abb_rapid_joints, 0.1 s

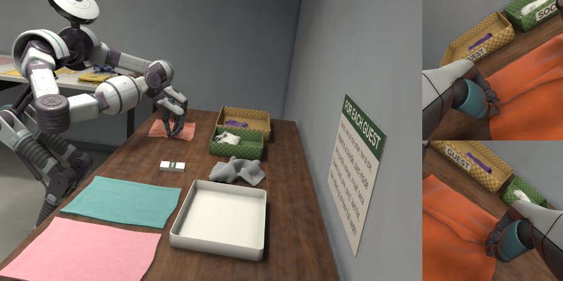R joints 97 55 -63 121 49 -78 52, 720 -187 821, -1 -1 -100, 99 15 -1, 0, tips 21 45 154, 30 62 155, 6 60 154. L joints 106 36 -76 122 41 -100 85, 688 30 822, -1 0 -100, -99 -15 1, 0, tips 22 -46 155, 30 -65 156, 6 -63 155. Torso joints 291. Base. Camera 1086 -1868 1402, -10 94 -33, 99 14 9
T_ROB_R: MoveAbsJ [97.2,55.3,-62.9,121.0,49.2,-78.1,52.5], vmax, fine, tool0;
T_ROB_R: g_MoveTo 0.0;
T_ROB_R: Set_thumb [21.0,45.1,154.2];
T_ROB_R: Set_index [29.7,62.2,154.8];
T_ROB_R: Set_middle [6.2,60.3,154.2];
T_ROB_L: MoveAbsJ [106.3,35.6,-75.5,122.0,40.8,-99.5,85.1], vmax, fine, tool0;
T_ROB_L: g_MoveTo 0.0;
T_ROB_L: Set_thumb [21.6,-46.3,154.5];
T_ROB_L: Set_index [30.0,-64.9,155.6];
T_ROB_L: Set_middle [5.9,-62.6,155.0];
Set_torso [290.9];
Set_base [0.0,0.0,0.0];

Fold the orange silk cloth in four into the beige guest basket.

T_ROB_R: MoveAbsJ [97.5,55.4,-62.6,121.4,49.4,-78.4,52.5], vmax, fine, tool0;
T_ROB_R: g_MoveTo 0.1;
T_ROB_R: Set_thumb [23.1,63.8,148.3];
T_ROB_R: Set_index [28.9,50.3,150.1];
T_ROB_R: Set_middle [6.6,55.7,151.6];
T_ROB_L: MoveAbsJ [107.1,35.6,-75.8,122.1,41.5,-99.6,85.4], vmax, fine, tool0;
T_ROB_L: Set_thumb [22.5,-65.3,148.4];
T_ROB_L: Set_index [29.1,-52.0,150.7];
T_ROB_L: Set_middle [6.2,-57.0,152.3];
Set_base [-0.1,0.0,0.0];
